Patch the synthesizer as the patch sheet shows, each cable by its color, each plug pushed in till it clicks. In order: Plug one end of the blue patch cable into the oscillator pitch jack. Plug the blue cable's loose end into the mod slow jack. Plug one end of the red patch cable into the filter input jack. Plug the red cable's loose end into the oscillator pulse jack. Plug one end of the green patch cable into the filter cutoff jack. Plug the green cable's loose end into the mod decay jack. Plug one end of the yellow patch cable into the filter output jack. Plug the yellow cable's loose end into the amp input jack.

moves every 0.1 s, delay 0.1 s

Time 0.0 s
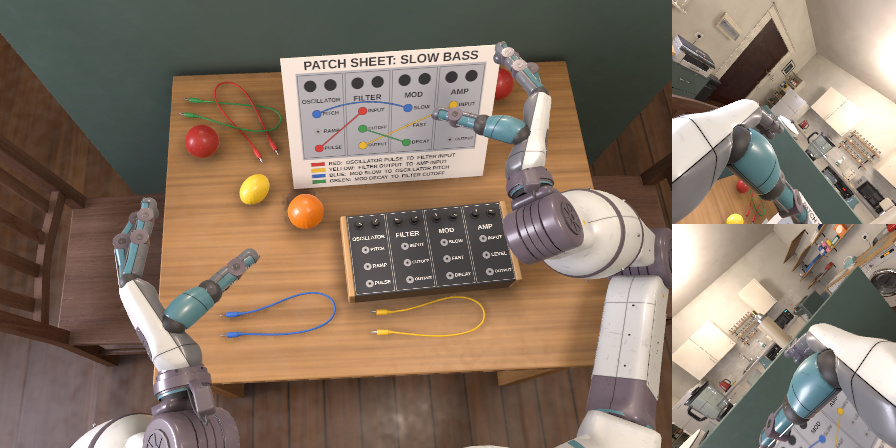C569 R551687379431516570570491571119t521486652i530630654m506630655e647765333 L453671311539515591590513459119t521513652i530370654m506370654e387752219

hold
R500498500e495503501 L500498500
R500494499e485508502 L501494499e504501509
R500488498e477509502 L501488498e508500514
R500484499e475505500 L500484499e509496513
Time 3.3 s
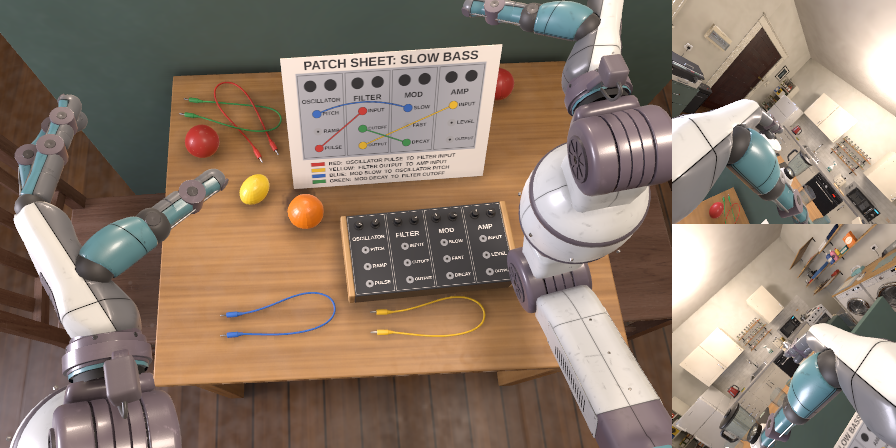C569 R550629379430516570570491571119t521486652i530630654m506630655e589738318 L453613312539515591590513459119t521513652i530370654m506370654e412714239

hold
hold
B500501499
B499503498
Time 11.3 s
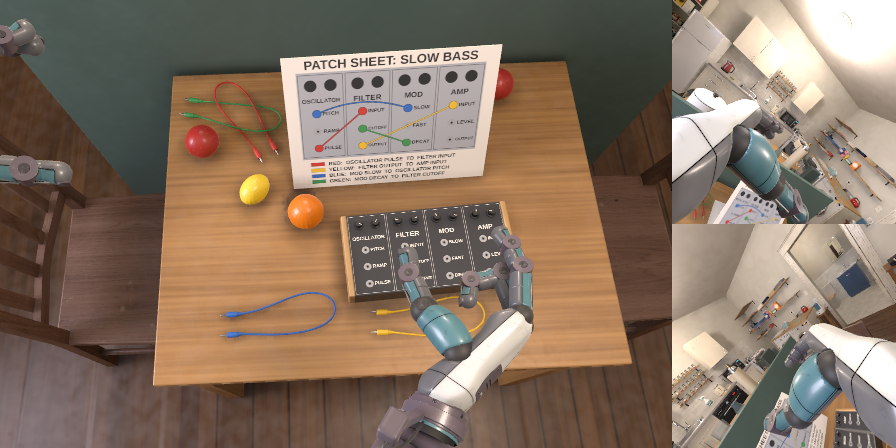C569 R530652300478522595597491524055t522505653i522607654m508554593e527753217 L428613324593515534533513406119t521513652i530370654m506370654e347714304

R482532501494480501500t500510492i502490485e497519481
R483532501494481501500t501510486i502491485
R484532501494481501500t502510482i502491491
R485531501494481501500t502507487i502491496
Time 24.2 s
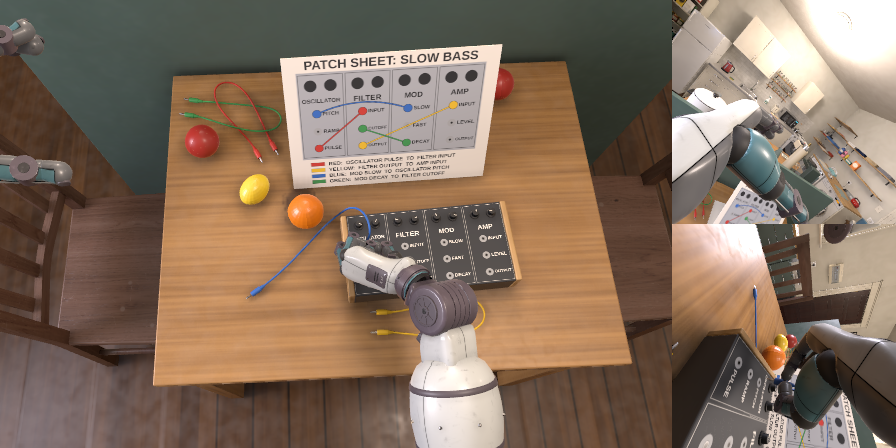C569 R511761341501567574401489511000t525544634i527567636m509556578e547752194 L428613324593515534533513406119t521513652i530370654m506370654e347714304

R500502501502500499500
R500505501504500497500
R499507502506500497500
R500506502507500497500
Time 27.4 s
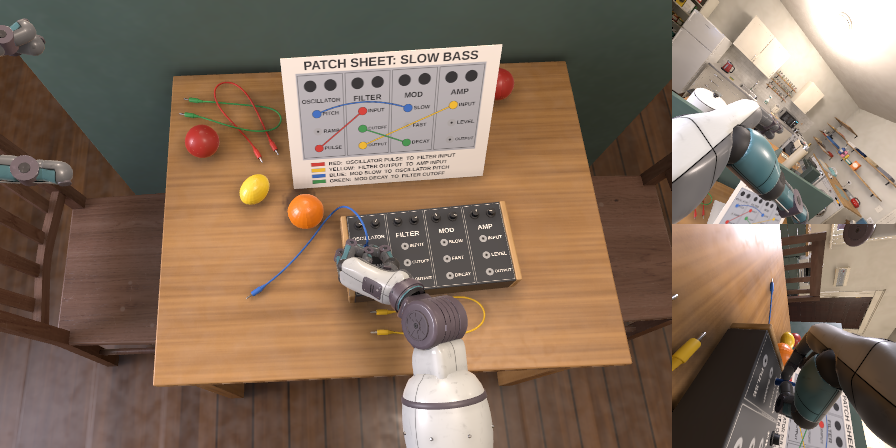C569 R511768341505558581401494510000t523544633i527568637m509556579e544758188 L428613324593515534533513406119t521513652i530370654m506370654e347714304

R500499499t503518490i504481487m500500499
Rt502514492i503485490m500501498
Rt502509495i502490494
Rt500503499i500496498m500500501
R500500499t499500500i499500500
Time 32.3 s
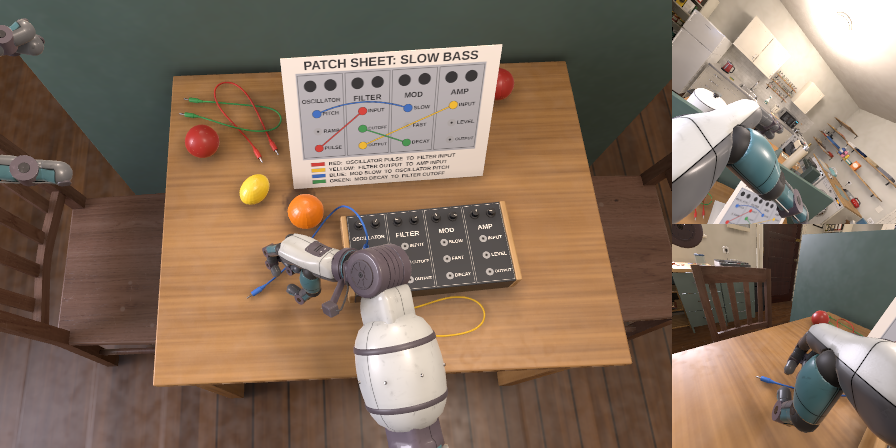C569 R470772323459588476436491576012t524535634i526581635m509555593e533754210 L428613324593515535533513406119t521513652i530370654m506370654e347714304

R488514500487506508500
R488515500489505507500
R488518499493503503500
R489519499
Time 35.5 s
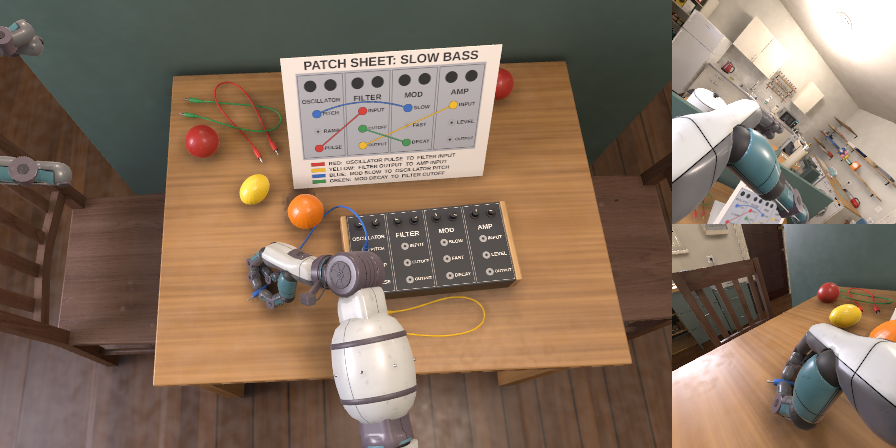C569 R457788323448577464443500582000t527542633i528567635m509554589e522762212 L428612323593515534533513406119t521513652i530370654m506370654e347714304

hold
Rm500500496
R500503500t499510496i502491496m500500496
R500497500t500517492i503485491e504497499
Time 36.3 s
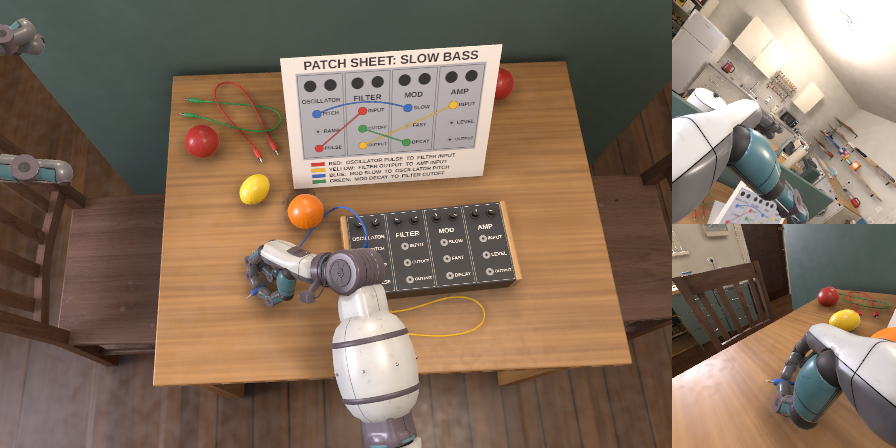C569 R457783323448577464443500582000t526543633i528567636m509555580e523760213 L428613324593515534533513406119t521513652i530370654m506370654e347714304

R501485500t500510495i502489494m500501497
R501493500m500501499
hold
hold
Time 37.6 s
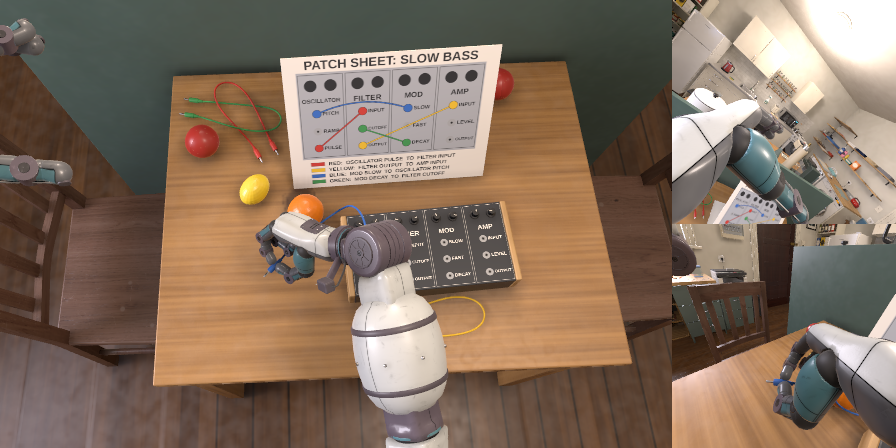C569 R469754328459588478436489576000t526543634i529567636m509555579e532747218 L428613324593515534533513406119t521513652i530370654m506370654e347714304

R522460503514494492500
R527466503515494492500
R532475504515494492500
R536481506515493492500
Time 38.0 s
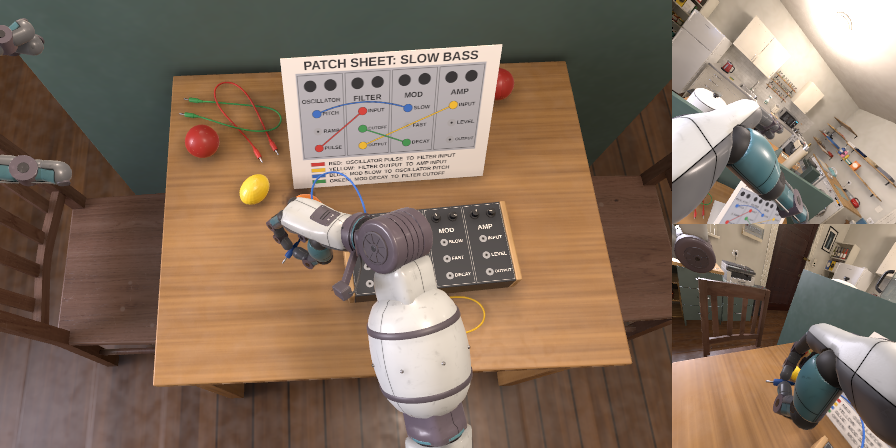C569 R479737330471596495428482567000t525543634i529567636m509555579e539738219 L428613324593515534533513406119t521513652i530370654m506370654e347714304

R539488506515494492500
R539492506515494491500
R540496506515494491500t502512494i501488493
R540497506515494492500t502511494i501489493
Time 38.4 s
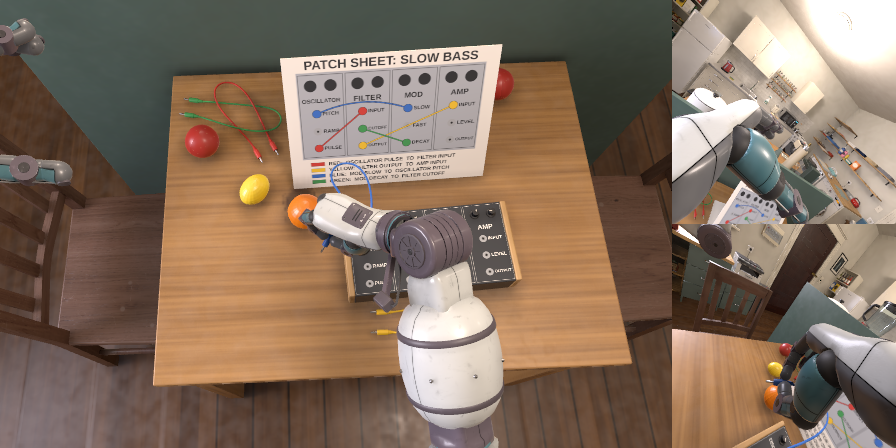C569 R496731334483597516420477555000t525543634i529567636m509555579e544734215 L428613324593515534533513406119t521513652i530370654m506370654e347714304

R541500506515494492500t502512494i500488492
R540501506515494491500t501511495i498489493
R541502506515495491500
R542504506515495491500t502511495
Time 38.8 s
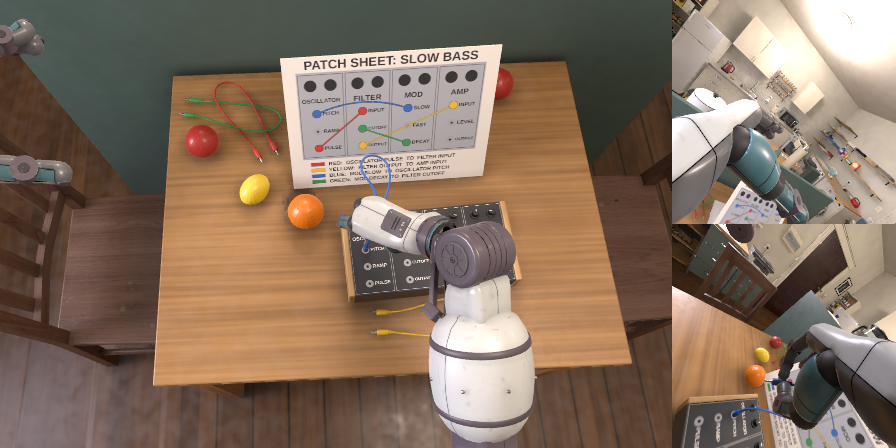C569 R513731337492593536412476541000t526543634i532567636m509555579e548734210 L428613324593515534533513406119t521513652i530370654m506370654e347714304

R542506507515494492500i501490493e508501487
R542508507515494492500
R543514507515494491500t503512494i502489493
R541521506515494491500
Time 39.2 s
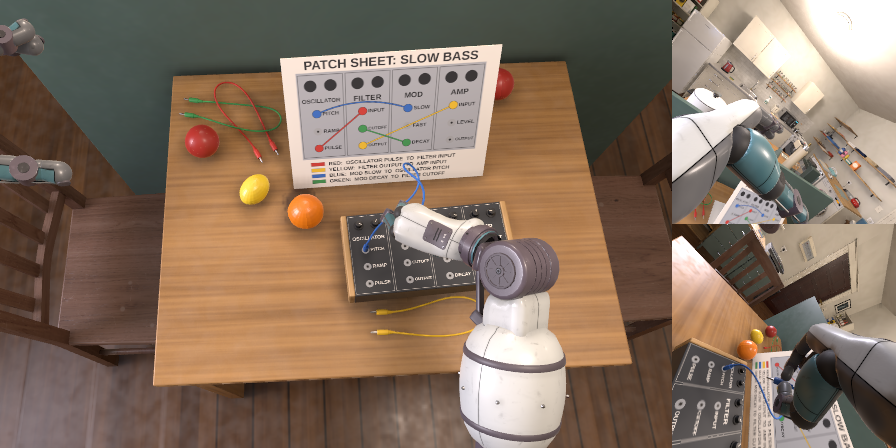C569 R532732341498583556407479528000t526543634i528567636m509555579e551734205 L428613324593515534533513406119t521513652i530370654m506370654e347714304

R535532505515495491500t502511495i502490494
R526541504515495492500t503513493i503488492
R517546502513495492500t503516492i503486491
R511542501511496494500t503518491i502484489
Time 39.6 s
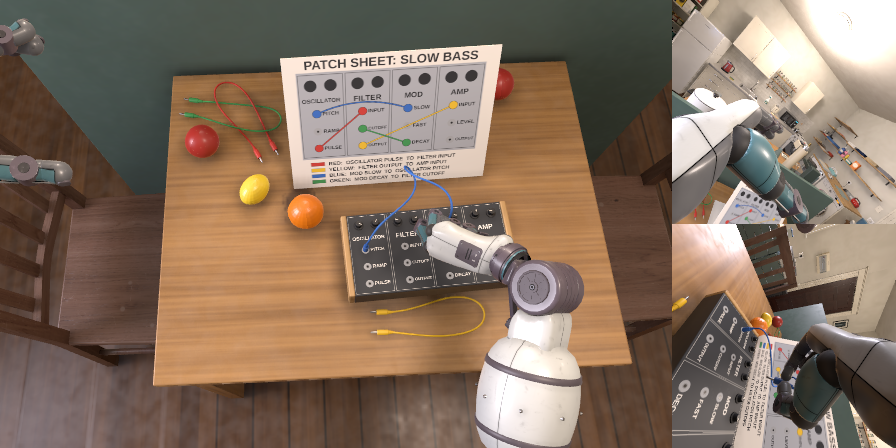C569 R547745345501568573402485516000t526543634i529567636m509555579e550741201 L428613324593515534533513406119t521513652i530370654m506370654e347714304

R505535501506498496500t502514493i500486491m500501499
R502527501t502511495i501490494
R501515500t502512494i501489493
Rt502511495i501490494
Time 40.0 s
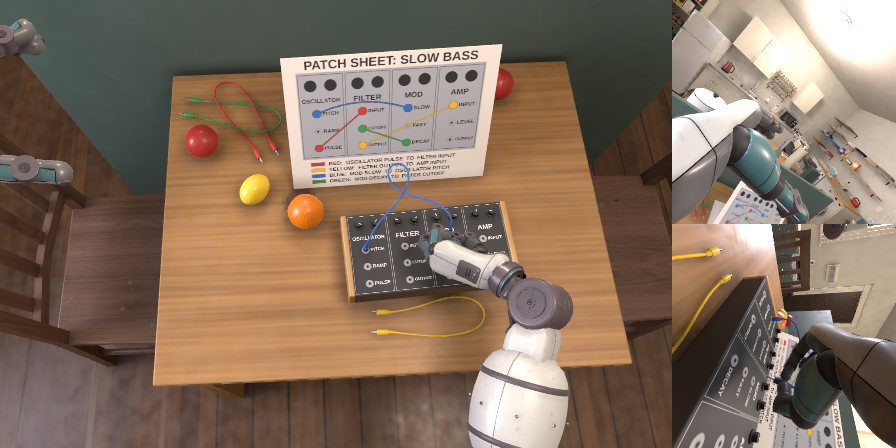C569 R550759346502560580401489510000t526543634i528567636m509556578e547749198 L428613324593515534533513406119t521513652i530370654m506370654e347714304

Rm500500501
hold
hold
hold
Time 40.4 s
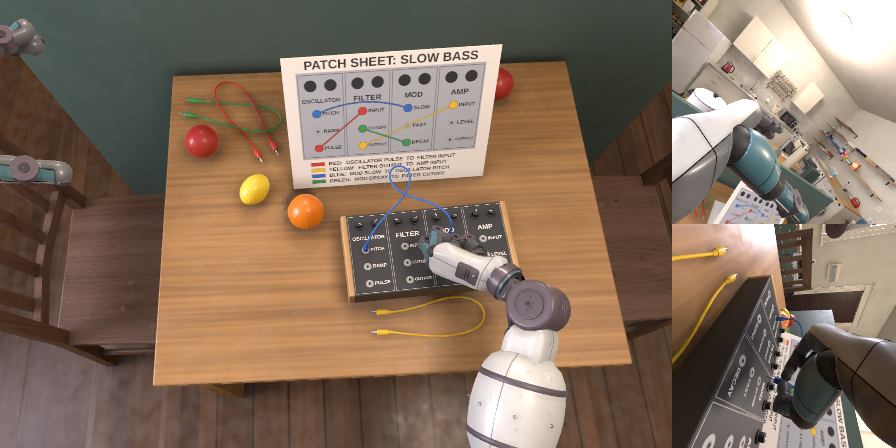C569 R551761345502560580401490511000t526543634i527567636m509556578e546749198 L428613324593515534533513406119t521513652i530370654m506370654e347714304

hold
hold
hold
R500501500503500499500
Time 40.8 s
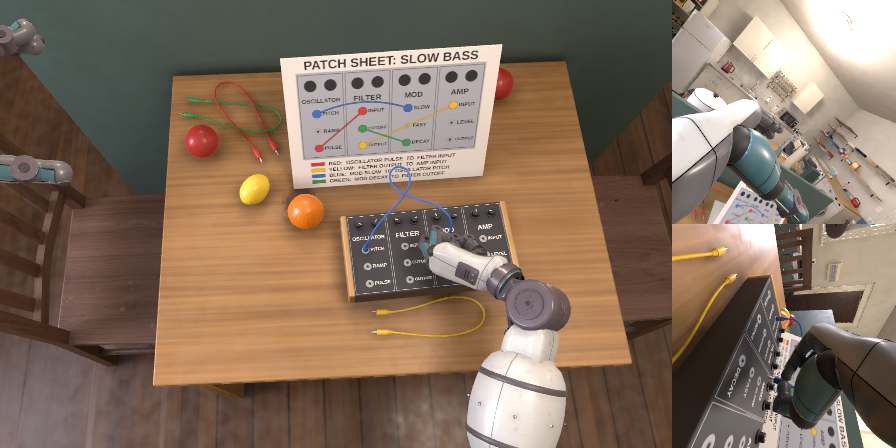C569 R550761345502560580401490511000t526543634i527567636m509556579e546749198 L428613324593515534533513406119t521513652i530370654m506370654e347714304

R500502500506500497500
R500504500508500495500t502512494i502489493
R501503500509500495500t502511495i502490494
R501505500509500495500e497511488
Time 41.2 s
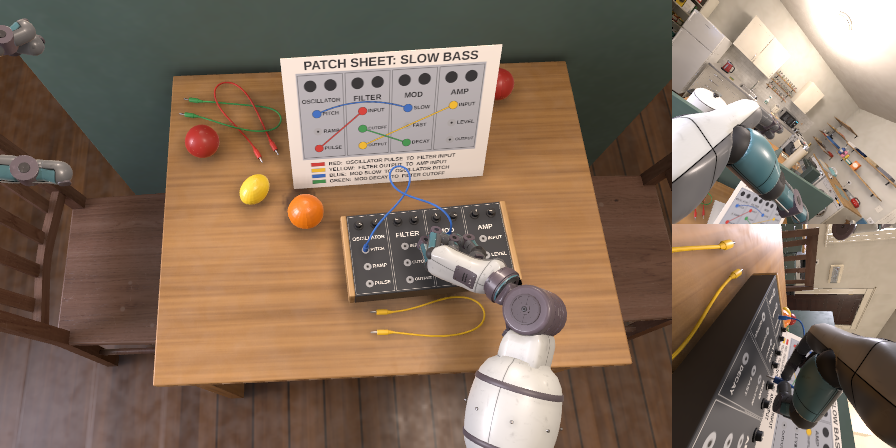C569 R551761346505554584401493510000t527543634i527567636m509556579e546752196 L428613324593515534533513406119t521513652i530370654m506370654e347714304

R500504500509500495500e497510489
R500504500507501496500
R500501500505500497500
R500501500503500498500
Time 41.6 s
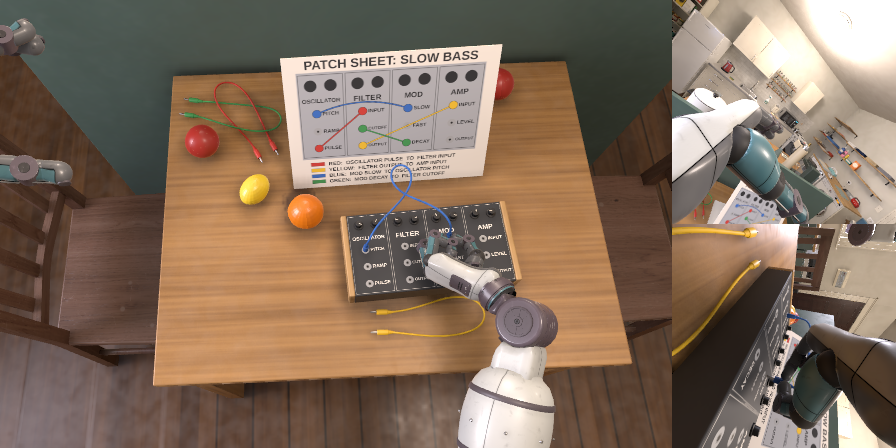C569 R551763346508543590401499510000t527543634i527567636m509556579e544756192 L428613324593515534533513406119t521513652i530370654m506370654e347714304

hold
R500500500
hold
hold
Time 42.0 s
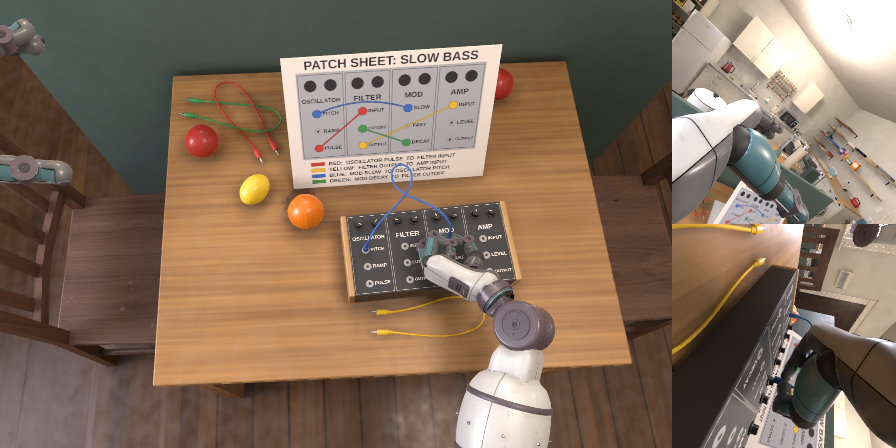C569 R551763346509541591400500510000t527543634i527567636m509556579e544757191 L428613324593515534533513406119t521513652i530370654m506370654e347714304

R500501501
R500501502
R500503502
R499504500
R499505498
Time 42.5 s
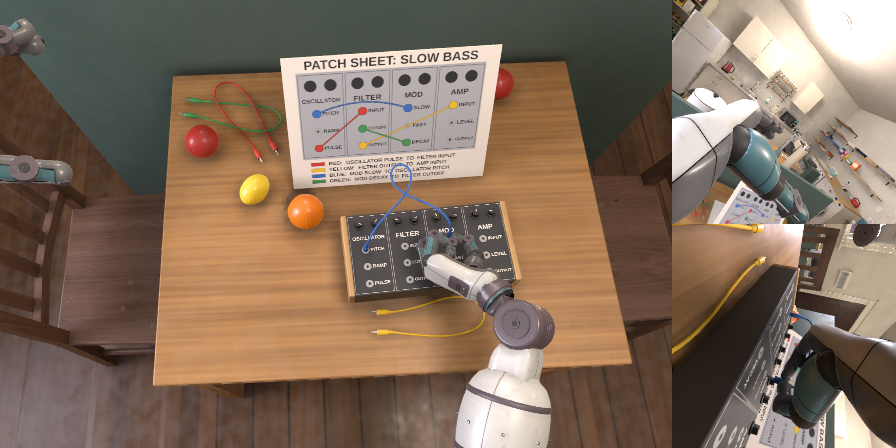C569 R551763347509541591400500510000t527543634i527567636m509556579e543757191 L428613324593515534533513406119t521513652i530370654m506370654e347714304

R499504498
R500507497t502512494i502489493
R500509497t503514493i503487492
R501510498t503516491i503485490
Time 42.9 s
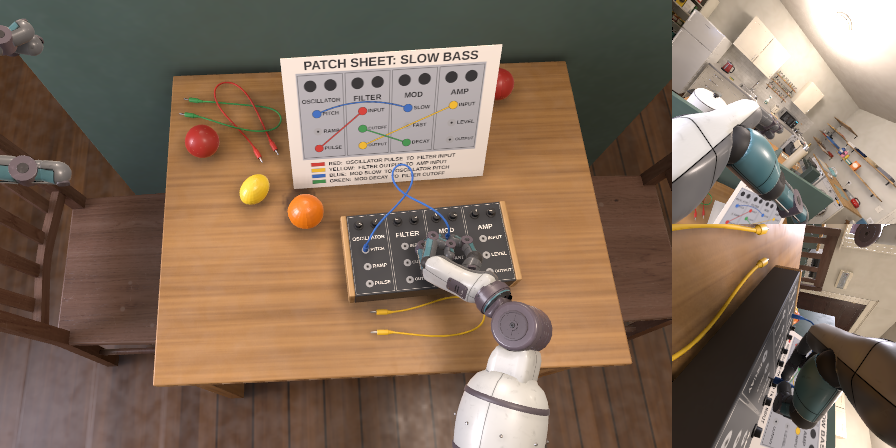C569 R551765346509540591400500510000t526543634i527567636m509556579e543758191 L428612324593515534533513406119t521513652i530370654m506370654e347714304

R501512499t503518490i504483488
R502512499t504520489i505481487
R502513499t505522487i505479484
R502514499i505479485
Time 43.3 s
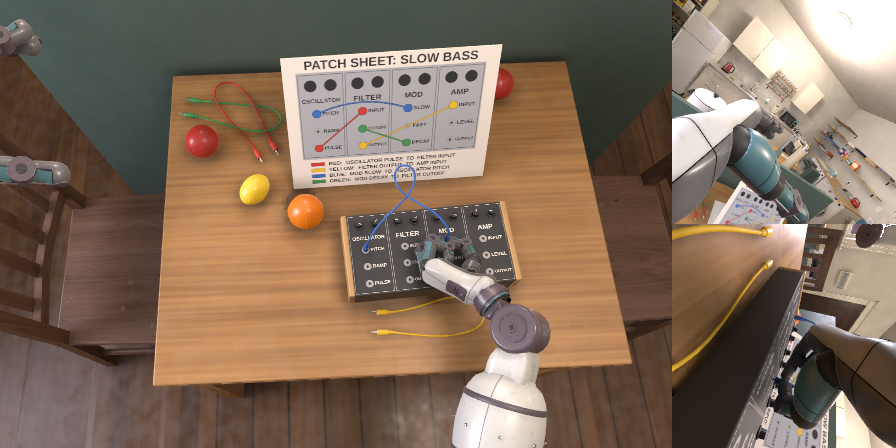C569 R551767346509540591400500510000t525544634i527567636m509556579e542759190 L428612323593515535533513406119t521513652i530370654m506370654e346714304

R502514499
Rt502522487
hold
hold
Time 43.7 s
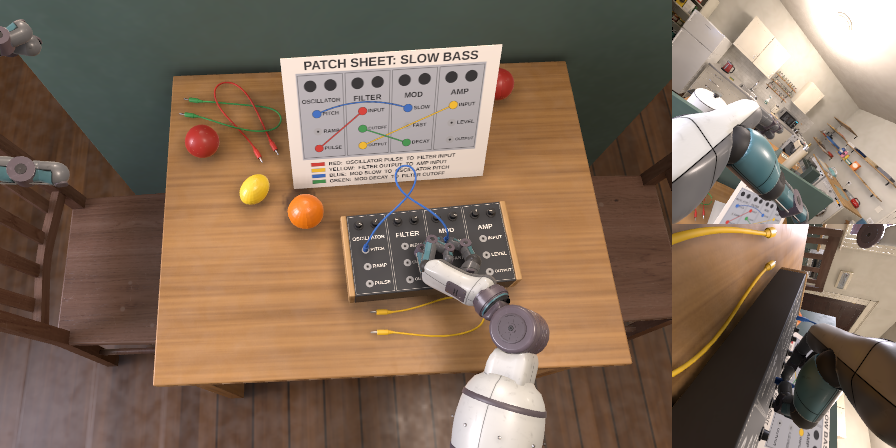C569 R551768346509540591400500510000t525544633i527567636m509556579e542760190 L428612323593515535533513406119t521513652i530370654m506370654e346714304

R501506500
R501503500
R501500500
R500497500
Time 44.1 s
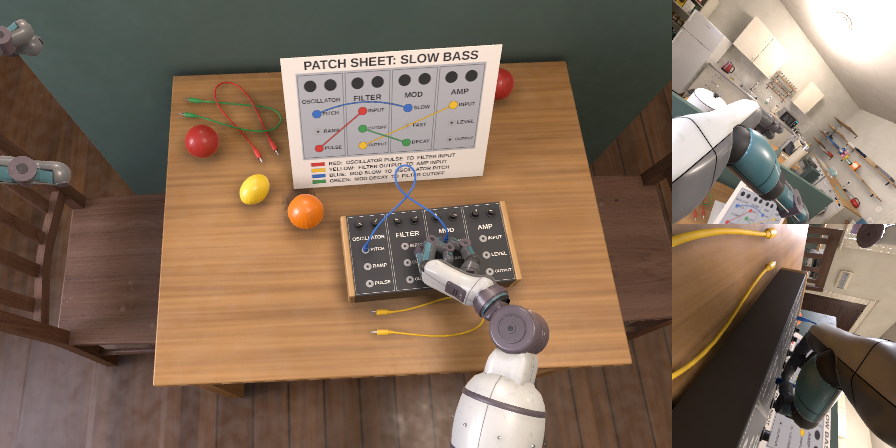C569 R551768345509540591401500510000t524544633i527568637m509556579e542760190 L428613324593515534533513406119t521513652i530370654m506370654e347714304

hold
hold
hold
Rt504521488i505479485
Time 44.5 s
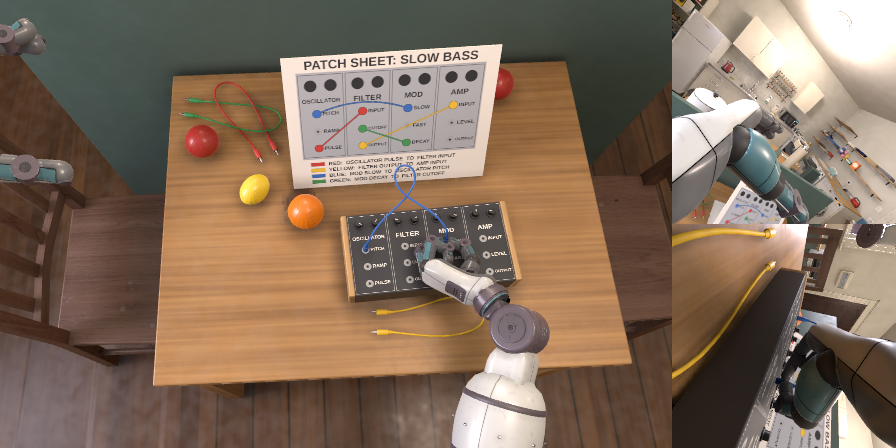C569 R551768345509541591401500510000t524544633i527567637m509556579e542759190 L428613324593515534533513406119t521513652i530370654m506370654e347714304

Rt501510495i502489494
R500500499t499500500i500500501
Rt499499500i500501500
Ri500501500
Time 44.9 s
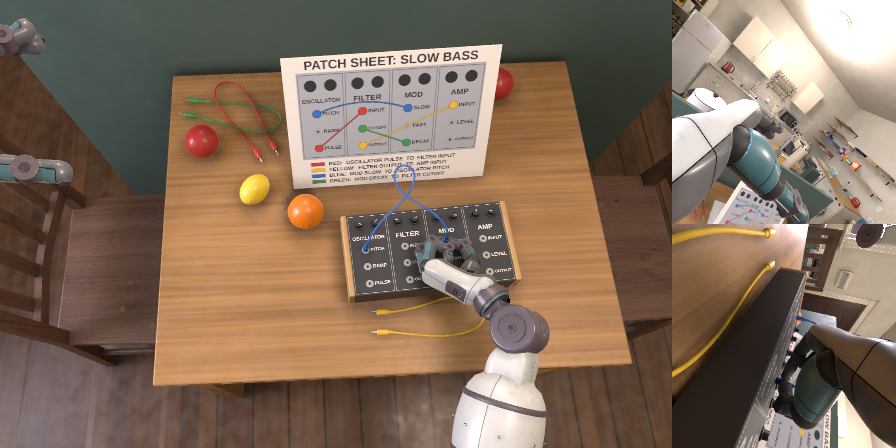C569 R551768345509540591401500510000t524544634i527568637m509556579e542759190 L428613324593515534533513406119t521513652i530370654m506370654e347714304

Rt500498499i500501499
Rt500498500i500502500
Rt500495500i499506499m500500501
R500500499t500492500i499511499m500499506
R499498493t500492501i499510499m500498509
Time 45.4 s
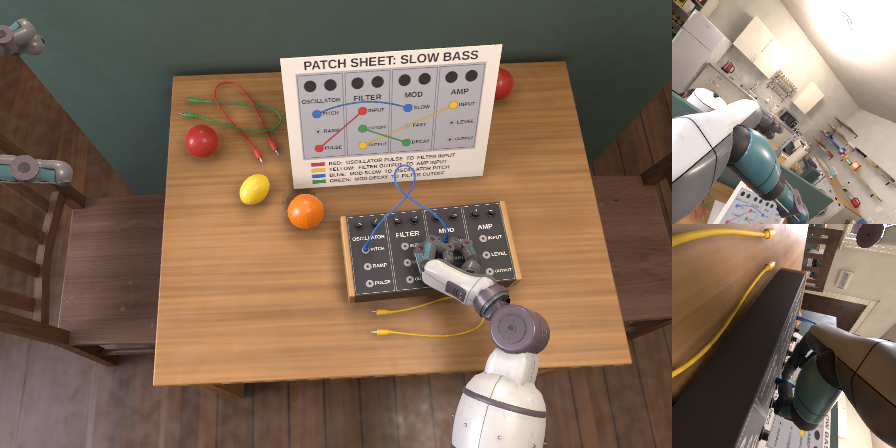C569 R551768345509540591401500510002t524541633i527571637m509556579e542759190 L428613324593515534533513406119t521513652i530370654m506370654e347714304

R498495486t500496500m500498509
R498491479m500500507
R498486474t500502500m500500505
R497480469e513499470
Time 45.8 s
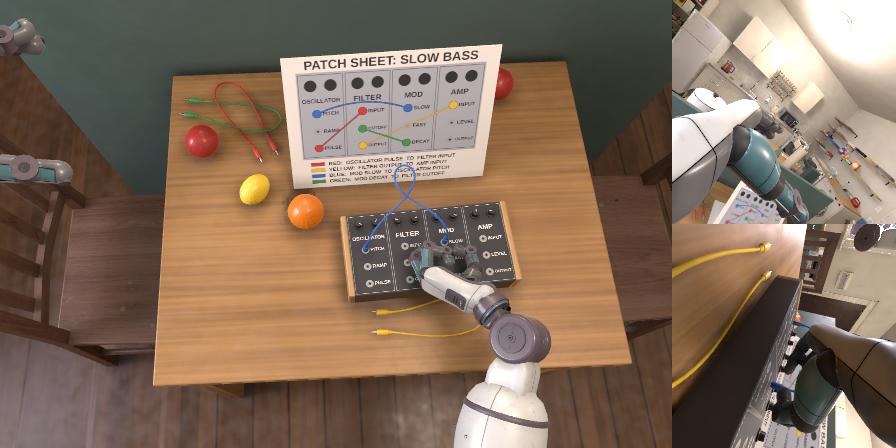C569 R550765340509541591401500510013t524534633i526581636m509554589e544761184 L428613324593515534533513406119t521513652i530370654m506370654e347714304

R497476467t500501500e515496468
R497474466
R496475467
R497476470
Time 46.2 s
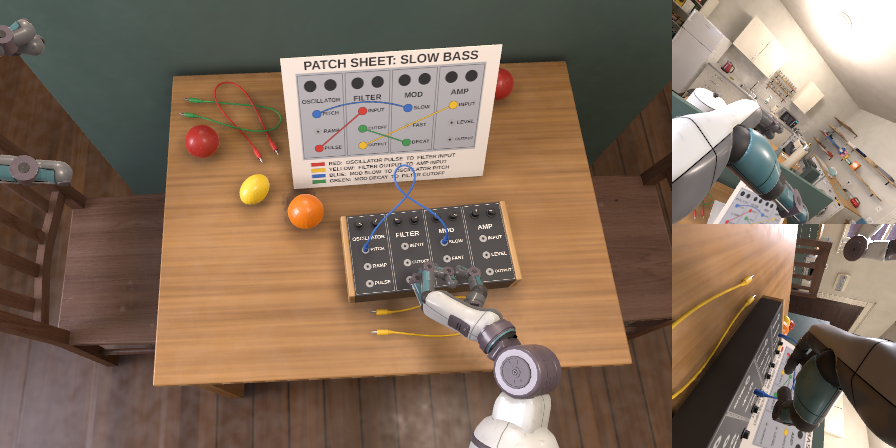C569 R549756326510541591401500511011t524536634i526581636m509554592e550760171 L428613324593515534533513406119t521513652i530370654m506370654e347714304

R497480476
R498489486
hold
hold
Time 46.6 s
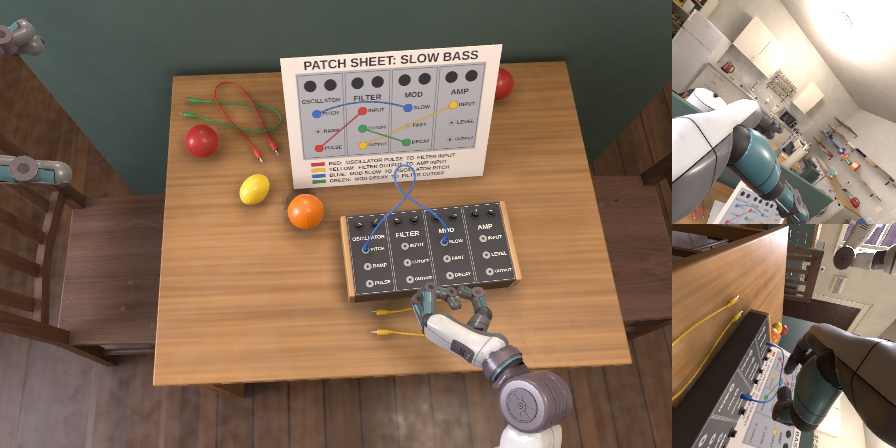C569 R547748315510541591401500510012t524536634i526581636m509554592e554758162 L428612323593515534533513406119t521513652i530370654m506370654e347714304

hold
hold
Li499500500m500508500
Li496500500m500532494
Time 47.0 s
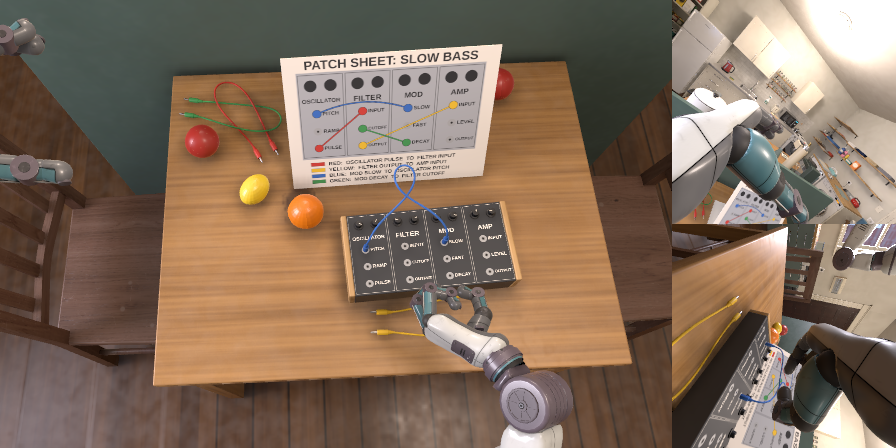C569 R547748316509541591400500510012t524536634i526581636m509554592e553758162 L428613324593515534533513406119t521513652i530370654m506370654e347714304

Li493500499m501561471
Li493500499m502562446
Lm502537453
Lm501512474
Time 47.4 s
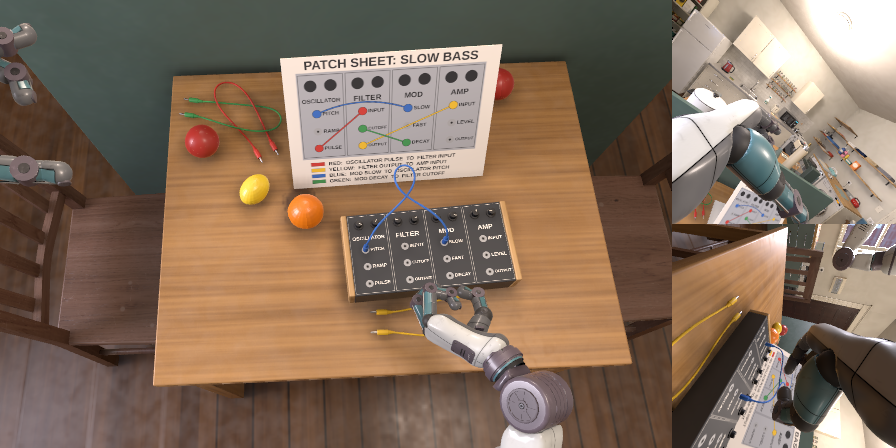C569 R547748316509541591400500510012t524536634i526581636m509554592e553758162 L428613324593515534533513406091t521514652i523371653m507433624e347714304

Lm501503491
Lm501501493
hold
R505499496 L502500508t500497501i500510502
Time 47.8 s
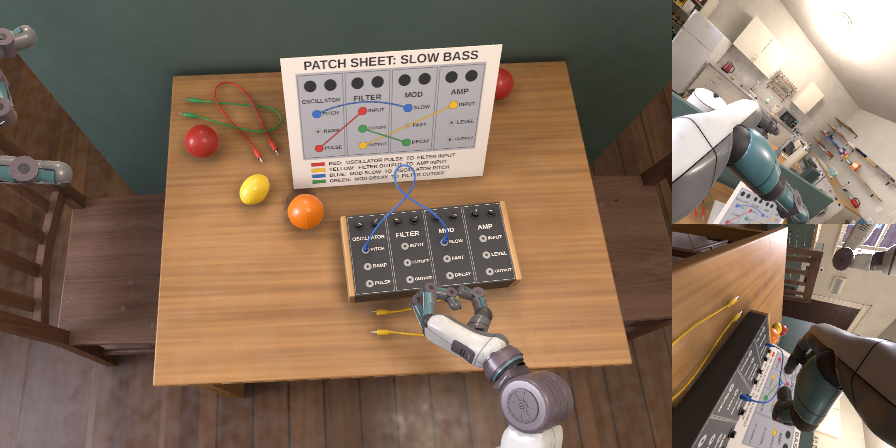C569 R547748316509541591400500510012t524536634i526581636m509554592e553758162 L428613324593515534533513406085t521514652i522371653m508445596e347714304

R513496488 L505500522t500493501i500514502
R521495480501501500500 L509501536500502502500t500490501i500515501
R527496475502504500500 L512502545500504504500t500490500i500511500
R530498473503507500500 L512505549500505505500t500490500i500510500
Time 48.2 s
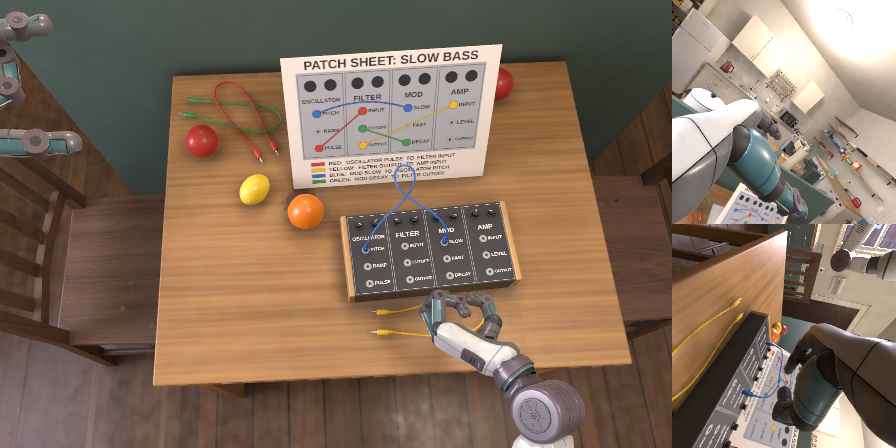C569 R552746311510540591401500511012t524536634i526581636m509554592e555757157 L430613332593517533531514406071t522507653i522385655m509445593e347715304

R531499471504508499500e503499463 L511510550501505505500t500490500i500510496e497503499
R529500472504507499500e502498465 L511518548501506506500t500489500i501511490
R526500475503506499500 L510526545500506506500t500490499i502510485
R522500479502504500500 L508534539500506506500t500490493i502509485
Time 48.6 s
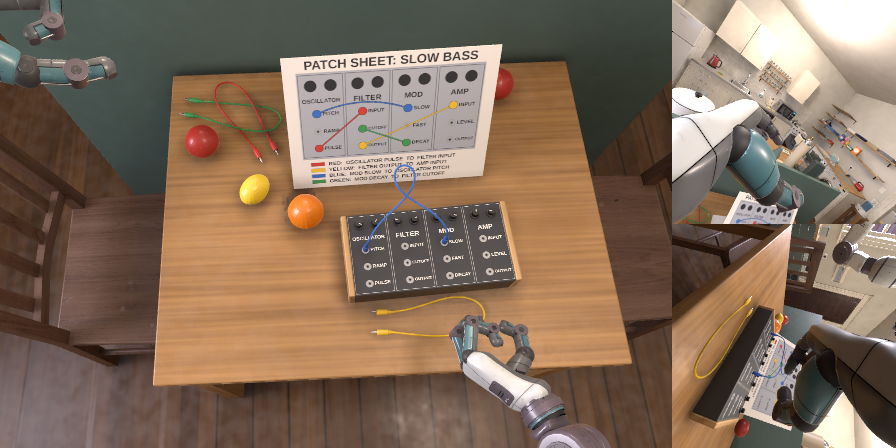C569 R566746299520536591402500521012t524536634i526581636m509554592e556756143 L435618353593525525522516404051t522494653i522400650m509445593e346715303

R519501483 L507542533501506506500t501489486i502508491
R513501489 L506546527501506506500t502490482i501509496
R506500495 L504548521500507507500t502491487i501506499
L503550516500507507500t501492494i501505500
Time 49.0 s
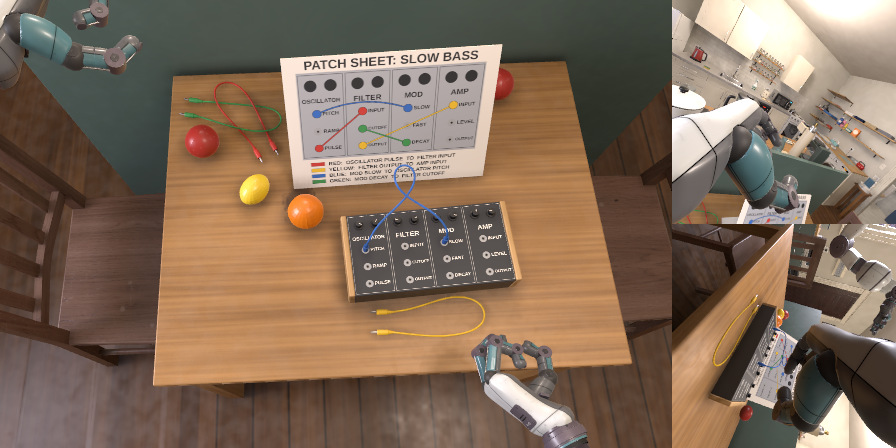C569 R574746291523534591403499524012t524536634i526581636m509554592e556756136 L439635367592534517511518402030t523479640i525412635m509445593e344723301

L503550514500507507500t500491498i500505500
L503551514500507508500t500492499i500504500
L503550514500507508500t500496499
L503550513500507508500t500499500
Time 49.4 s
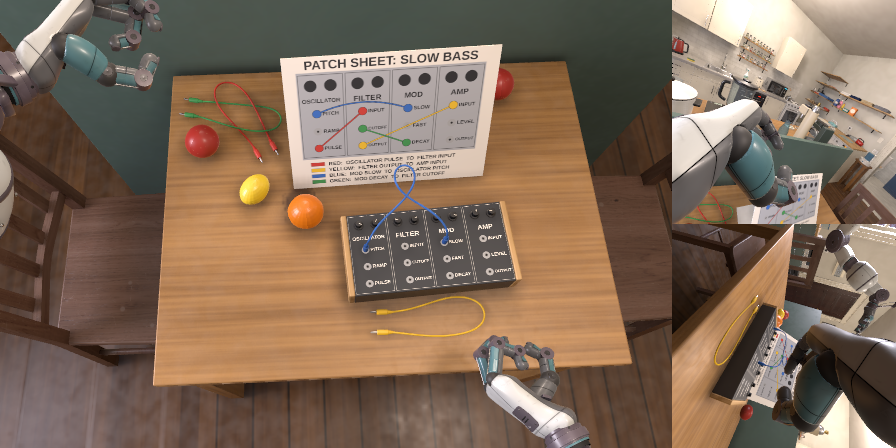C569 R574746291523534591403499524012t524536634i526581636m509554592e556756136 L440657374589545507498519402016t524468633i526418635m509445593e339730297

L503550513500508508500t500499500e491509493
L504550513500508508500t500501500e493508494
L504551513500508508500t501498499i501504499m500500499e496508495
L504551514500507508500t500499500i500500501m499500500
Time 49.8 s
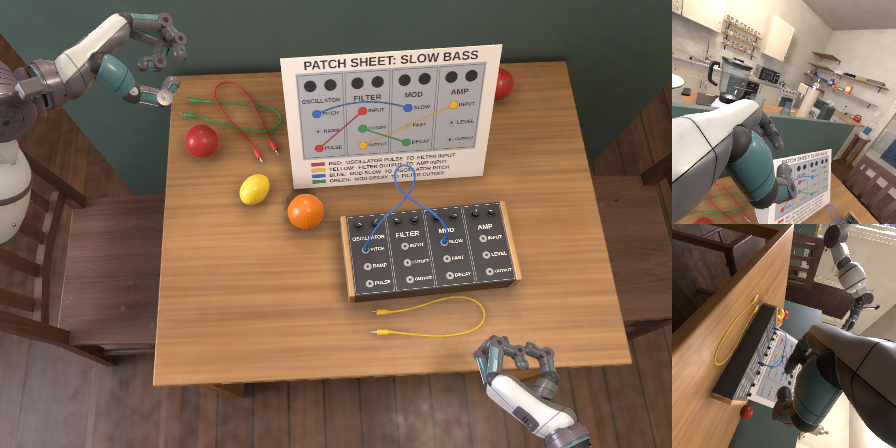C569 R574746291523534591403500524012t524536634i526581636m509554592e556756136 L441679379583555497484518403014t524466633i526419635m509445593e336735294

L503550514500507508500t500498500i500502500
L503550513500508508500i500498501m500500501
L504551513500508508500i500499500
L504551513500507508500
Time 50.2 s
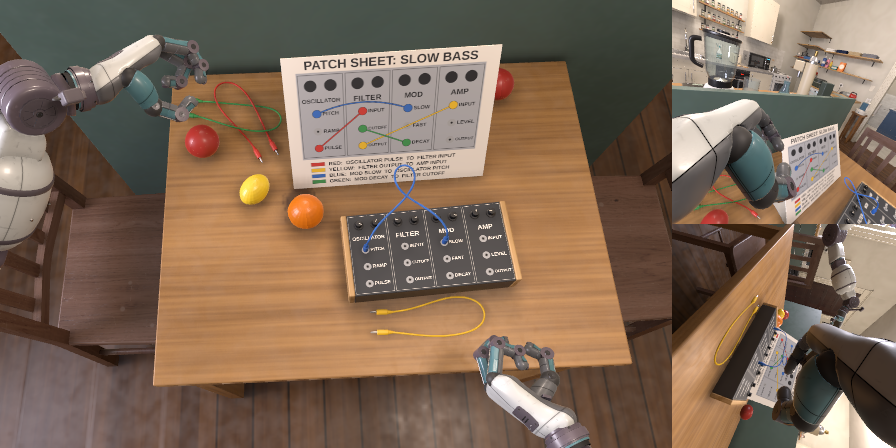C569 R574746291523534591403499524012t524536634i526581636m509554592e556756136 L443701384575565488471515405011t524465633i526421635m508445593e336738292

L504551513501507508500
L504550513501507508500
L504550513500506508500
L504550513500506508500
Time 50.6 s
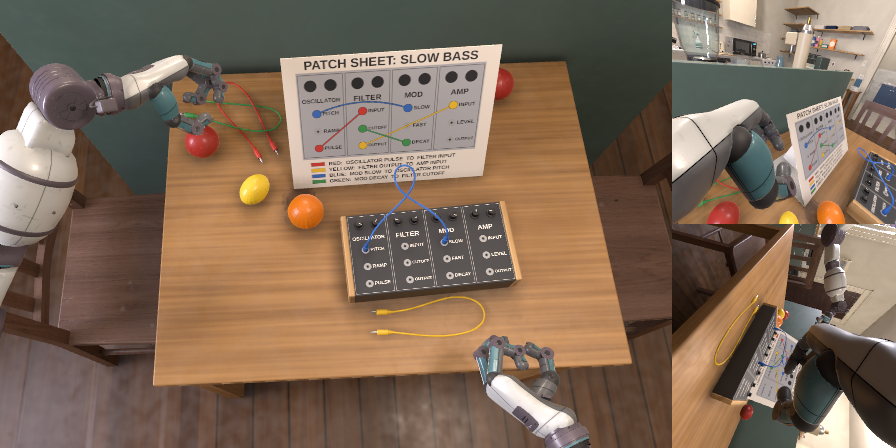C569 R574746291523534591403500524012t524536634i526581636m509554592e556756136 L444724390565573480459512410012t524464633i526420635m509445593e340740292

L504551513500506507500
L504551513501506507500
L505551512501506507500
L504550513501506507500
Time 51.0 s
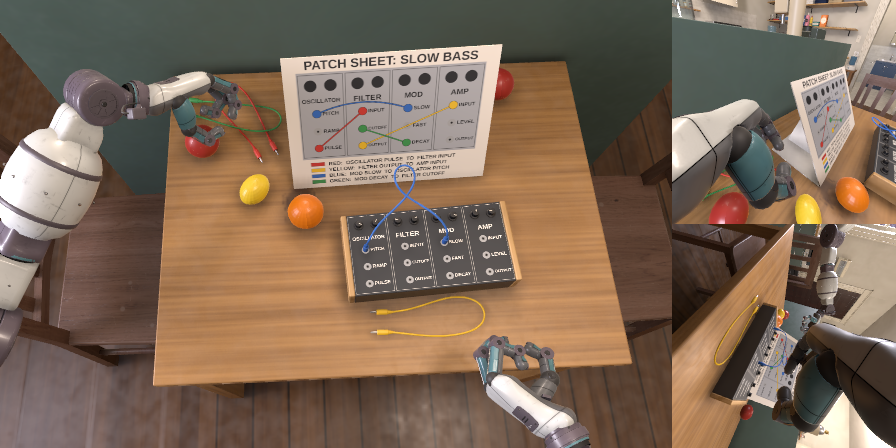C569 R574746291523534591403500524012t524536634i526581636m509554592e556756136 L445746395555579474449507414012t524464633i526420635m509445593e347740293

L504550512501506507500
L503549511500505506500
L503545510500504506500
L502539508501502504500
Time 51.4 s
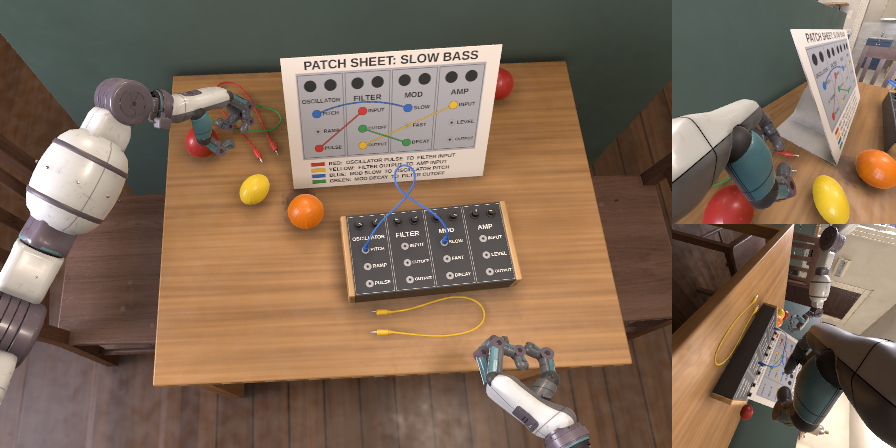C569 R574746291523534591403500524012t524536634i526581636m509554592e556756136 L447768400545584469441502419012t524464633i526420635m509445593e358739295

L501532505501501502500
L500521502501500501500
L500508501
L500502500
